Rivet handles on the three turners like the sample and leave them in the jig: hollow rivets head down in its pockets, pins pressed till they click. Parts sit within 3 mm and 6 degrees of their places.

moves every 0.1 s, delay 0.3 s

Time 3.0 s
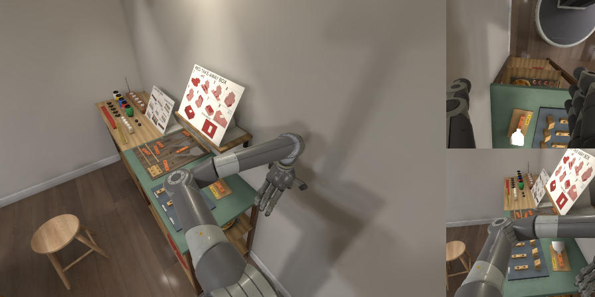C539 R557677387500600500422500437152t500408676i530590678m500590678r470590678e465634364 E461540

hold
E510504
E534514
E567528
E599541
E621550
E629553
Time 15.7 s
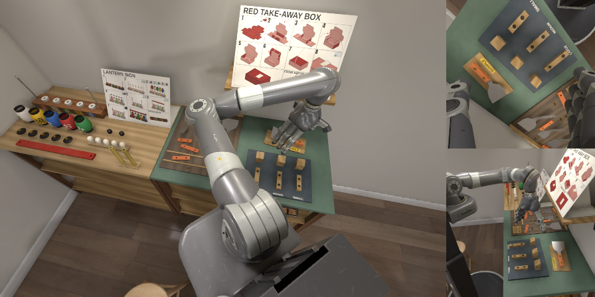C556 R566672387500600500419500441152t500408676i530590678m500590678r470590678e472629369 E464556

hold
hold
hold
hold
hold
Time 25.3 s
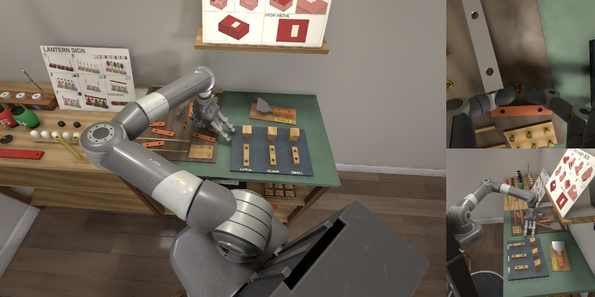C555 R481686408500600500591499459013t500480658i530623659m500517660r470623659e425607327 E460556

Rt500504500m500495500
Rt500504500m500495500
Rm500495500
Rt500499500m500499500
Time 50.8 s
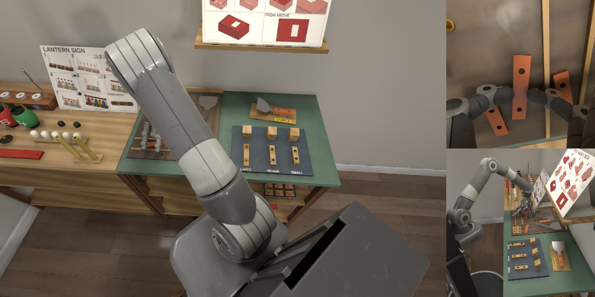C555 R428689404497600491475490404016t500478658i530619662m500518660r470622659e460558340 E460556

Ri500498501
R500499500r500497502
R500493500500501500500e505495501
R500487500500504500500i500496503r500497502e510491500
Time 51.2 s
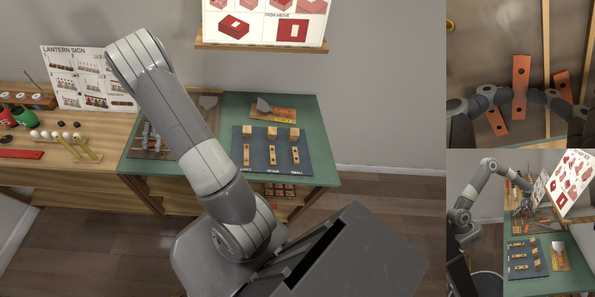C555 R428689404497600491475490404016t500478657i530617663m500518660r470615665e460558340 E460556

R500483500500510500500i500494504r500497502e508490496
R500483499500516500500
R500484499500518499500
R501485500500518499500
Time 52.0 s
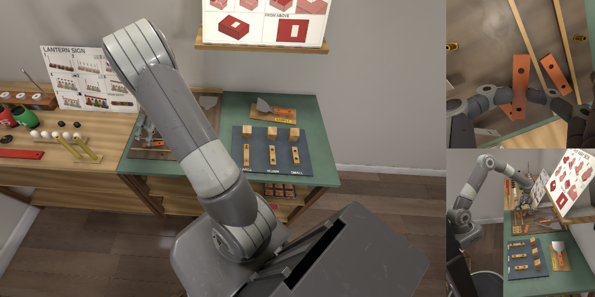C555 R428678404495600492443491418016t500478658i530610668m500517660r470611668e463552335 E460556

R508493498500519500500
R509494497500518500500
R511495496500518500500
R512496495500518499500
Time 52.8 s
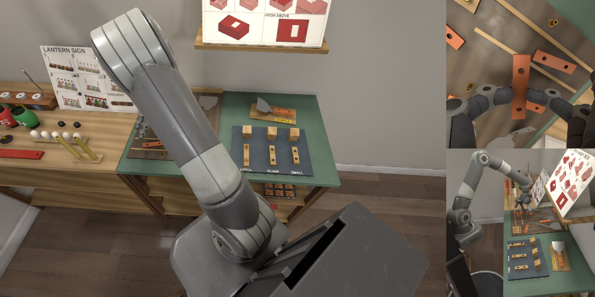C555 R436673402492600497408492463016t500478658i530610668m500517660r470611668e465545327 E460556

R517500495500518500500
R516500495500518499500
R516500495499518499500
R516500495499518499500
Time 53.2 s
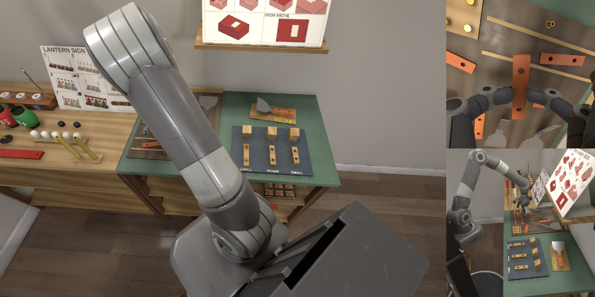C555 R444672399491600500401491494016t500478658i530610668m500517660r470611668e467542324 E460556

R516499495500519500500
R515499495500519500500e499496491
R515500494500518499500e497497492
R516501495500518499500e498497493
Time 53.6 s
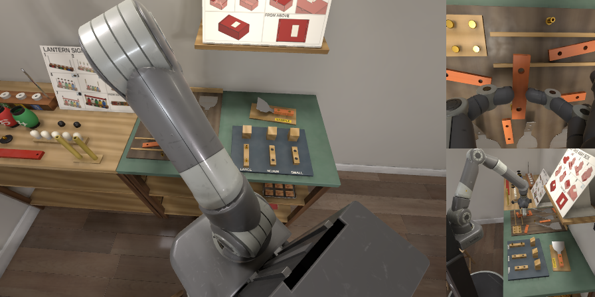C555 R451672397492600501402492519016t500478658i530610668m500517660r470611668e467540320 E460556

R516500496500518500500e500498493
R516500495500518500500e500498493
R515500495500518500500
R515500495500518499500
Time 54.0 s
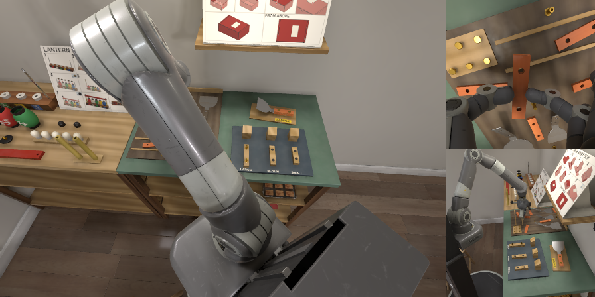C555 R458672395493600504412492546016t500478658i530610668m500517660r470611668e467539317 E460556

R516500495499519499500
R515500495499519500500
R515500495500518500500
R516500495500518499500
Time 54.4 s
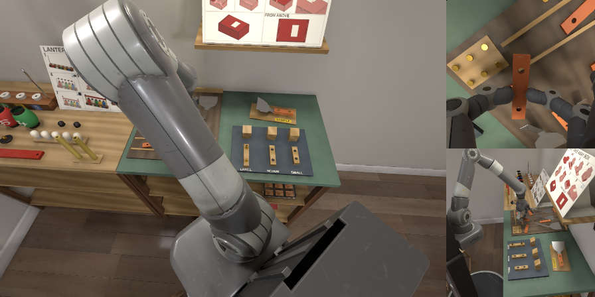C555 R465672392495600505431493572016t500478658i530610668m500517660r470611668e467538315 E460556

R516500495500518499500
R515500495500518500500e494501495
R516500495500518500500
R515500495500519500500
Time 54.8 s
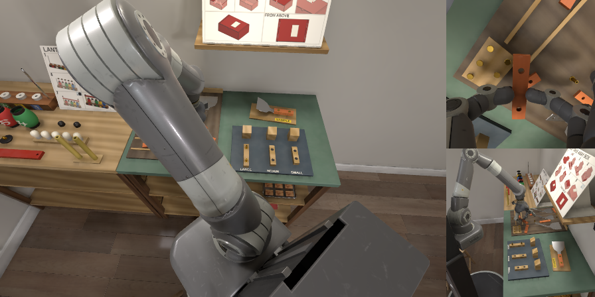C555 R472672390497600507454493589016t500478658i530610668m500517660r470611668e466537313 E460556

R515500495500519500500
R516500495499518499500
R516500496499518499500
R515500496500518500500
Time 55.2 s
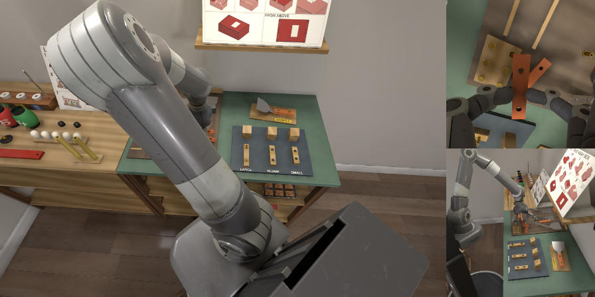C555 R478672388498600507478493597016t500478658i530610668m500517660r470611668e464538311 E460556

R515500495500518500500
R516500495500519500500
R516500495500518500500
R515500495499518500500e491506499
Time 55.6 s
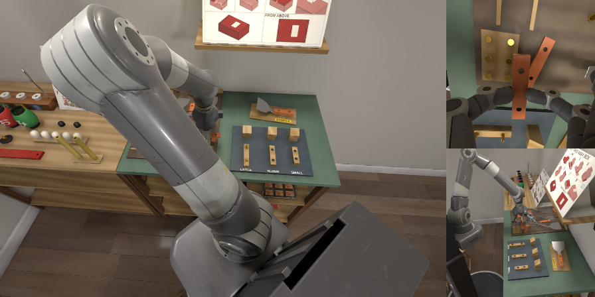C555 R485672386500600507506493600016t500478658i530610668m500517660r470611668e462539310 E460556

R515500495499519500500e489507500
R515500496500519499500e491506501
R516500496500518500500e492505502
R516500495500518500500
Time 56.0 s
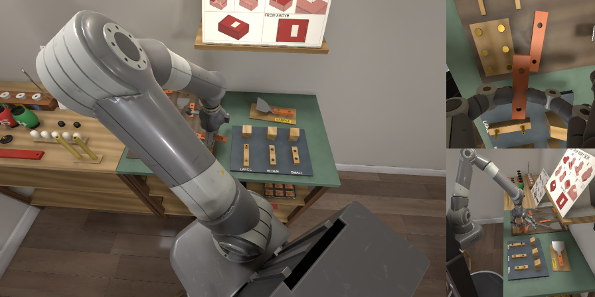C555 R492672384502600506535494594016t500478658i530610668m500517660r470611668e459541310 E460556

R516500495500518500500
R515500495500518500500
R516500495499519500500
R516500495499519500500
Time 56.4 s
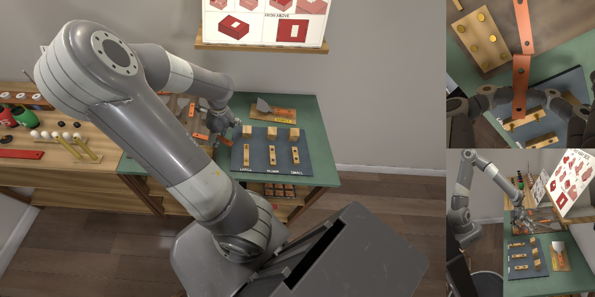C555 R500672381504600505562494578016t500478658i530610668m500517660r470611668e456543311 E460556

R518500495500518500500
R519500494500517500500
R521501494500517499500
R521501494500518499500
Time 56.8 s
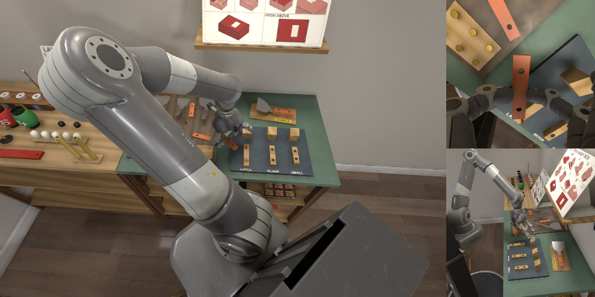C555 R507672379504600504580494560016t500478658i530610668m500517660r470611668e454546314 E460556

R519501494500518500500
R517501495500518500500
R514501497500519500500e493512511
R510502497500519500500e492514511
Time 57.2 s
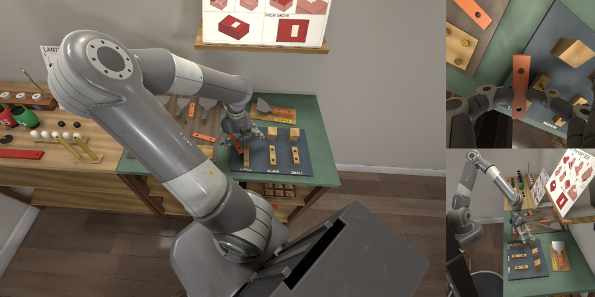C555 R515673377505600502593494535016t500478658i530610668m500517660r470611668e452549318 E460556

R506503498500518500500e492513509
R504503499500517500500e492513508
R501506500500513500500e494513508
R500509500500508500500e496510507
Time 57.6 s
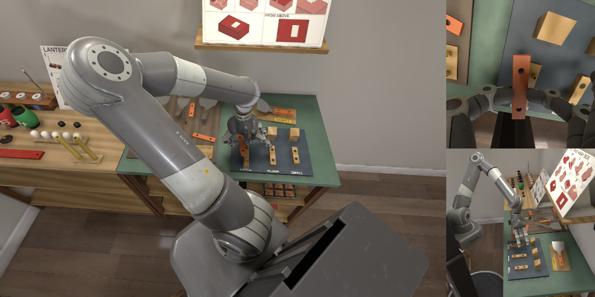C555 R520674375506600501600494507016t500478658i530610668m500517660r470611668e449554322 E460556

R500506500500504500500e498506505
hold
hold
hold
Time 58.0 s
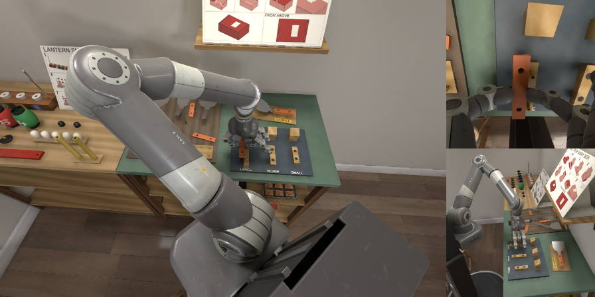C555 R520676375505600500600495493016t500478658i530610668m500517660r470611668e447559325 E460556

R506502493500500499500
R512504487
R512505488500500499500
R509505491
R504504495499500499500
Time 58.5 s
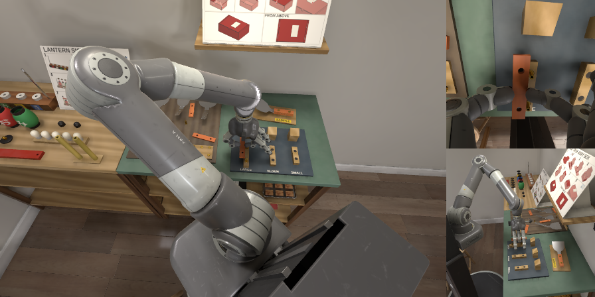C555 R522677373506600500600494493016t500478658i530610668m500517660r470611668e448558326 E460556

R501504498
R500504500
R500503500
hold
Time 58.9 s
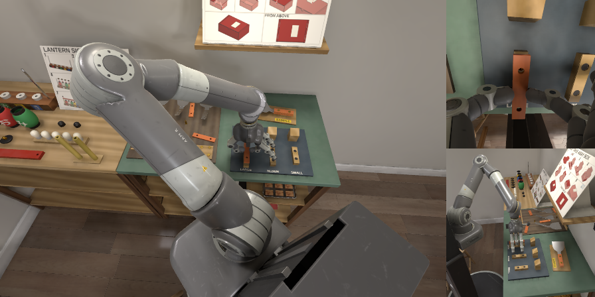C555 R525679370507600499599493493016t500478658i530610668m500517660r470611668e448559327 E460556

hold
hold
hold
hold
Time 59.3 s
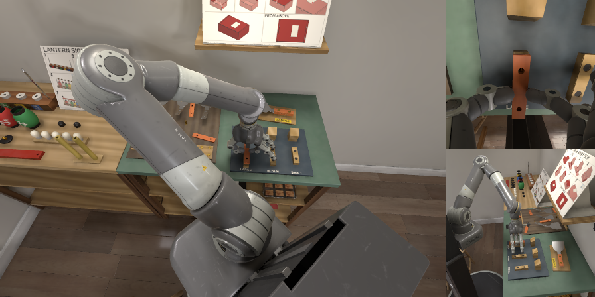C555 R525680370507600499599493493016t500478658i530610668m500517660r470611668e448559328 E460556

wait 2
R500504500
R500508500
R500509500
R500507500
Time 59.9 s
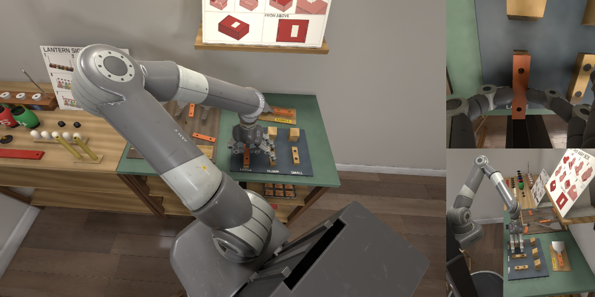C555 R525681370507600499599492493016t500478658i530610668m500517660r470611668e448559328 E460556

R500504500
Rt500501500
Rm500499500
Rt500499500m500501500
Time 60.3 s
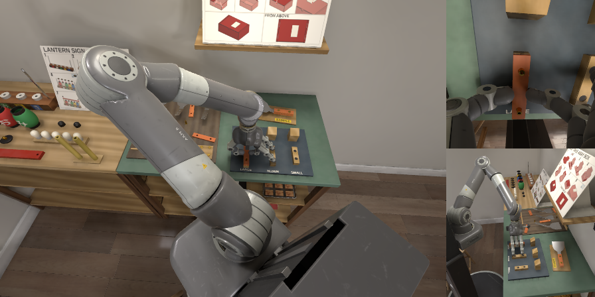C555 R525684370507600499599492493016t500479657i530610668m500517660r470611668e448561330 E460556

Rt500497500m500502500
Rt500496500m500504500
Rt500497500i500501499m500504500r500501499
Rt500499500i500507495r500507495
Ri500511492r500510492
Ri500510492m500501500r500510492
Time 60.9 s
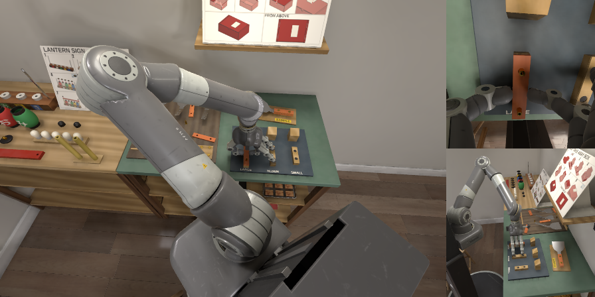C555 R525684370507600499599493493022t500475658i530610668m500521660r470611668e448561330 E460556

Ri500508494r500507494
Ri500505496r500505496
hold
hold
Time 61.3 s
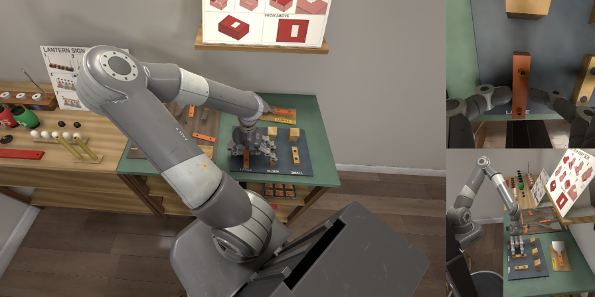C555 R525684370507600499599492493024t500475657i530623658m500522660r470622659e448561330 E460556

R500493500t500499500i500503498m500501500
R500484501501500500500
R494478507504500500500i500502498
R487477516506500499500i500501499
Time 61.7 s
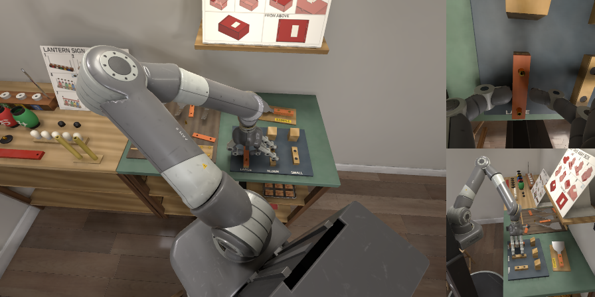C555 R525683370508600499599492493024t500475658i530622659m500523660r470625657e448560329 E460556

R479484528506500499500
R473493538505500500500e485513494
R471498543505500500500
R470500543506500500500
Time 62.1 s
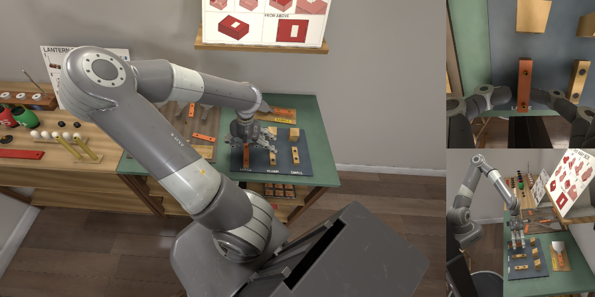C555 R520674377508599506599492492025t500475657i530625657m500523660r470625657e445557321 E460556

R469500541506500500500
R470500542506500500500
R470501543506500500500
R470501542507500500500
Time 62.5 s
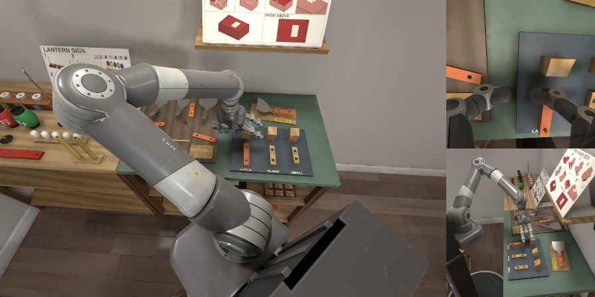C555 R507673396509599514599492491025t500475657i530625657m500523660r470625657e439565321 E460556

R470500542507499500500e489521503
R470500542507499500500
R470501542506500500500
R471502541506500500500
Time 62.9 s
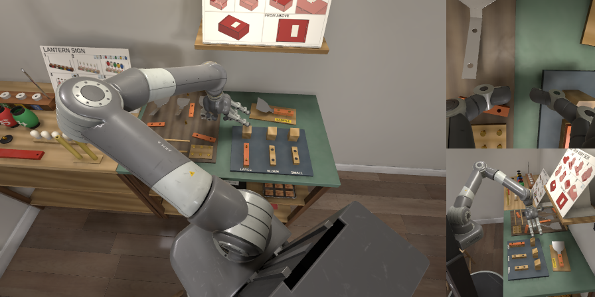C555 R492673418510597523599492491025t500475657i530625657m500523660r470625657e434573323 E460556

R475508535507500500500
R480515527507500500500
R490516515505500500500
R498514505503500500500
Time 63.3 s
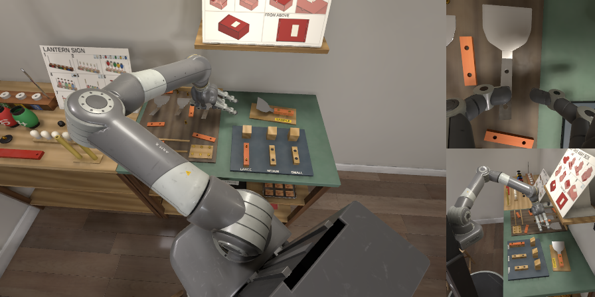C555 R480676434510594531599493490025t500475657i530625657m500523660r470625657e432583327 E460556

R501508500
hold
hold
hold
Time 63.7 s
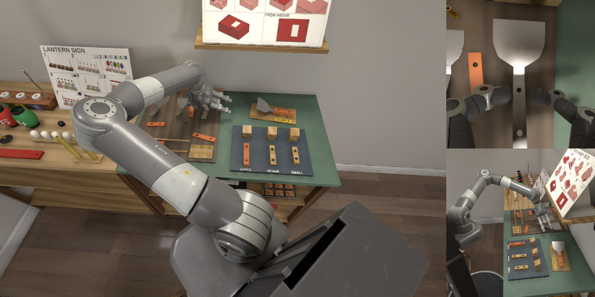C555 R478680437511593534599493490025t500475657i530625657m500523660r470625657e430588328 E460556

R501505500
R501511500e498508502
R501513500e497510502
R501513500
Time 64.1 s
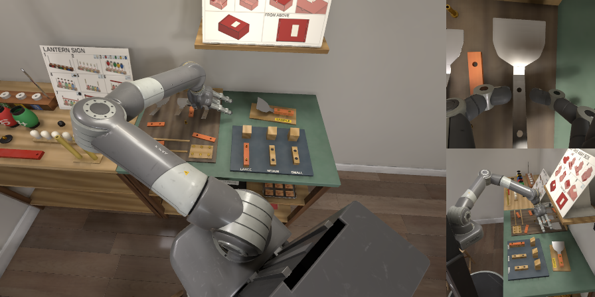C555 R478681437510593535599493490025t500475657i530625657m500523660r470625657e430588328 E460556

R501511499
R500508500
R500504500
hold
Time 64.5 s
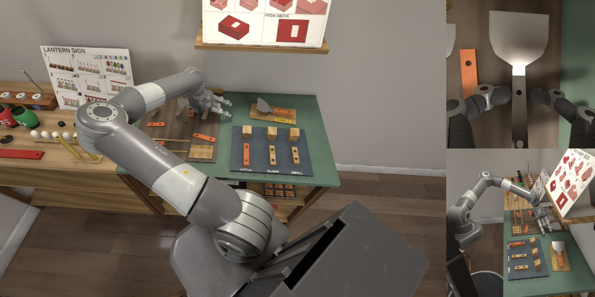C555 R479688437510593535599493490025t500475657i530625657m500523660r470625657e429592329 E460556

hold
Rt500505500m500495500
R500500500
Rm500495500
Rt500503500m500495500
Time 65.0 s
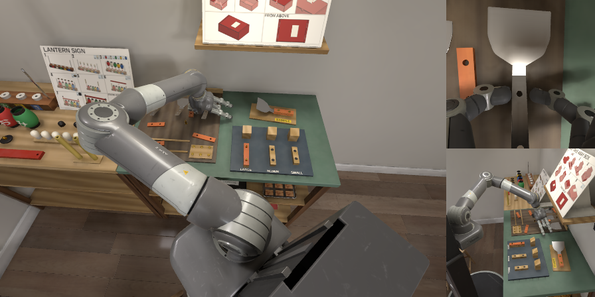C555 R479688437511593535599493490024t500475657i530625657m500522660r470625657e429592329 E460556

Rt500502499i500499501m500494497r500499501
Rt500510494i500494505m500481489r500494505
Rt500517489i500493506m500471480r500493506
Rt500520487i500492506m500469478r500492506
Rt500519489i500492506m500471481r500492506
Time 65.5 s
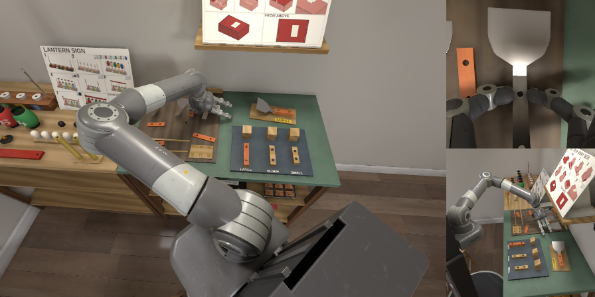C555 R479688437511593535599493490015t500479658i530624657m500517660r470624657e429592329 E460556

Rt500516491i500492506m500475486r500492506
Rt500513493i500492505m500480490r500492505
Rt500512493i500492505m500482490r500492505
Ri500492505r500492505
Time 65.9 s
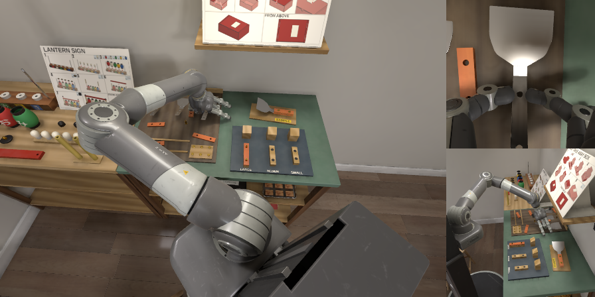C555 R479688437510593535599493490014t500479658i530615665m500517659r470614665e429592329 E460556

Ri500492505r500492505
Rt500511493i500492505r500492505
Ri500493504m500483490r500493503
R500500500
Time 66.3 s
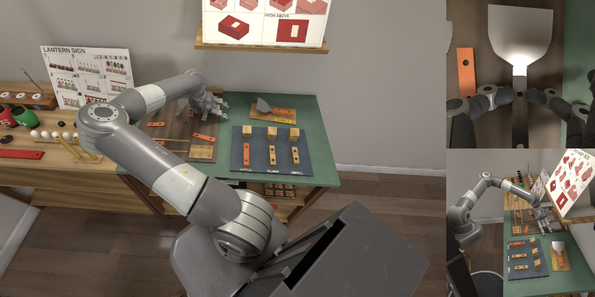C555 R479688437510593535599493490014t500479658i530605671m500517660r470605671e429592329 E460556

R500499500t500513492i500498501m500480488
R500498500t500515491i500499500m500477486r500496502
R500493500t500516490m500475484
R500486499t500514492i500498500m500478487r500497502
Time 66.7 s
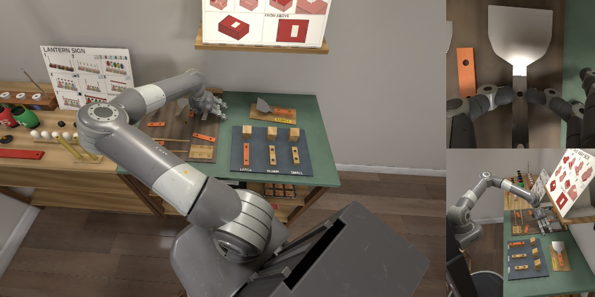C555 R479688437511593535599492490014t500479658i530597676m500517660r470598675e429592329 E460556

R500479497t500511494i500496501m500483491r500496501
R499473494t500510494m500485492r500498501
R499466490499500500500i500499501
R500460487498500499500t500512493i500501500m500481489r500502499e501479485
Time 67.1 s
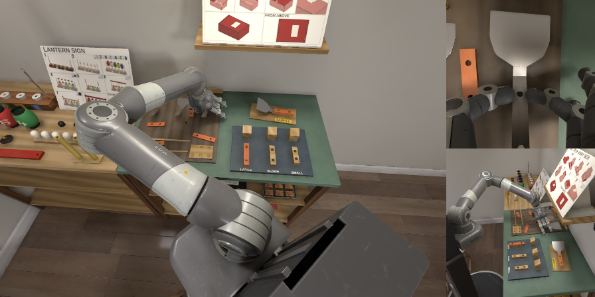C555 R479684436511593535599493490014t500479658i530595676m500517660r470594677e430589327 E460556

R503457483497501499500t500514491m500478486e502478483
R507459479497501499500t500516490m500475484e504475482
R515466474497500500500t500518488m500472481e506474482
R522474469497500500500t500520487m500470478
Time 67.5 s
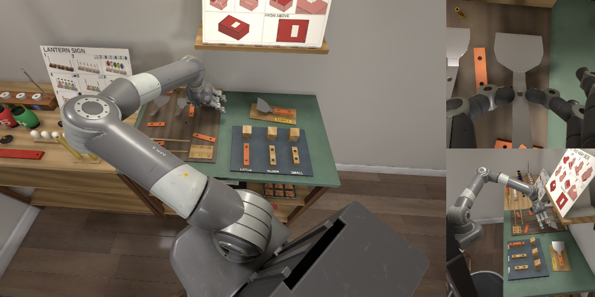C555 R479668431511594533599492490014t500480658i530594677m500517661r470593677e430579321 E460556

R529485467497501499500m500468477
R533493466497501499500
R534498466497500499500
R535499467497500499500
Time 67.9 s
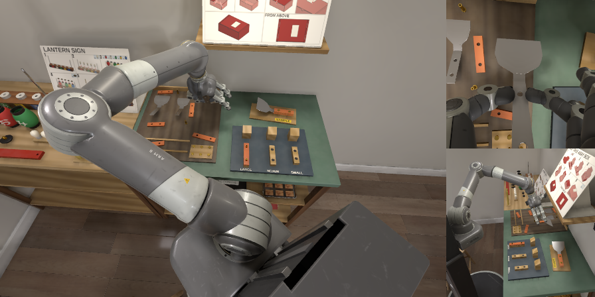C555 R486655419511595530599491490014t500480658i530594677m500517660r470594676e433568313 E460556

R535500467497500499500
R534500466497500499500
R534500466497501499500e508488496
R534500467497501499500e509489498
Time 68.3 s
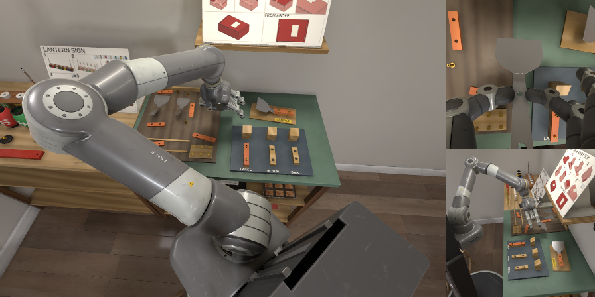C555 R501654404512596526599490490014t500480658i530594677m500517661r470594676e438560309 E460556

R534504468497500499500e511488500
R533510469497500499500
R526522475497501499500
R517533483497501498500
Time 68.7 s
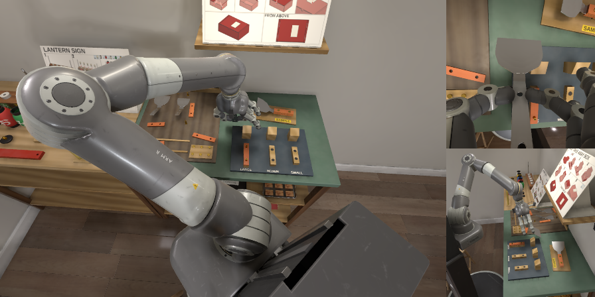C555 R516654389513597522599489490014t500480658i530594677m500517661r470594676e443553307 E460556

R509537492497500498500
R503534498498500499500
R500528500
R499521500
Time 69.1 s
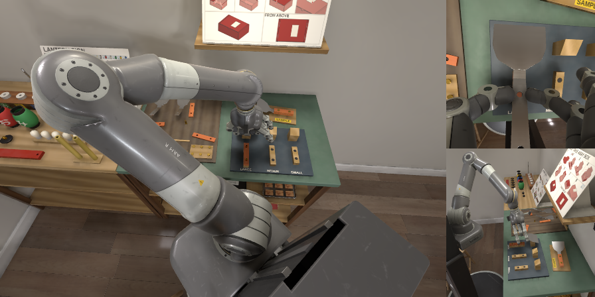C555 R526666379515597518599487490014t500479658i530594677m500517661r470594676e446553315 E460556

R499515499t500521486
R500511499
R500506500t500520486m500471479
Rt500517489i500497501m500475484r500497502
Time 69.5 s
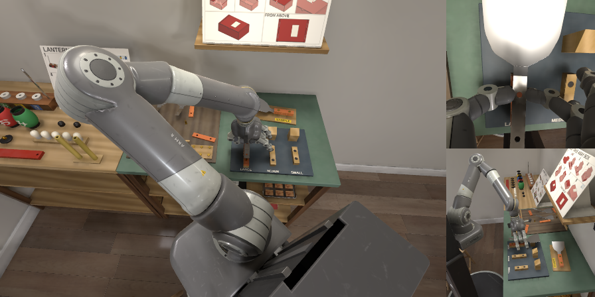C555 R526677379515597517599486490014t500479658i530594677m500516661r470594676e447556322 E460556

R500500500t500513491i500493502m500480488r500493503
Rt500510494i500495502m500485492r500495502
R500500500499500500500i500499500r500499500
R500500501499498500500i500503499r500503499
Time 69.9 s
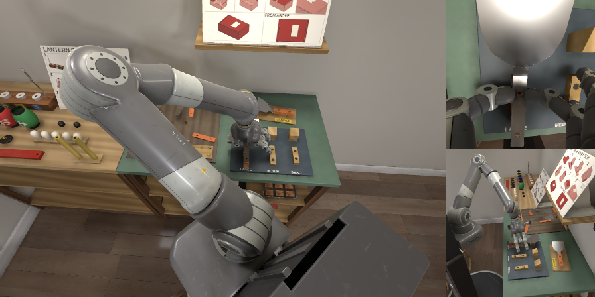C555 R526679379515597517599486490014t500479658i530593677m500517661r470593677e447557323 E460556

R500500502500497500500
Ri500504499m500485491r500504499
R500500501500499500500
R500501500
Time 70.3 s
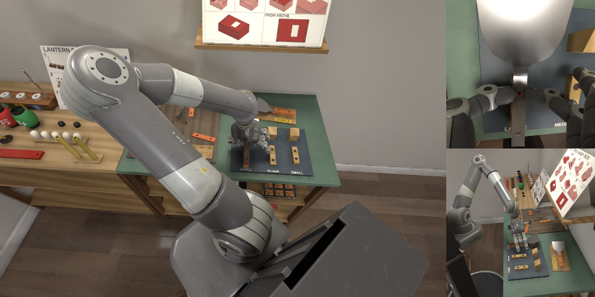C555 R526680379515598516599486492014t500480658i530591678m500517661r470591678e448557323 E460556

R500502500
R500502500
R500503500t500510494m500483490r500500499
Rt500512493i500501499m500479487
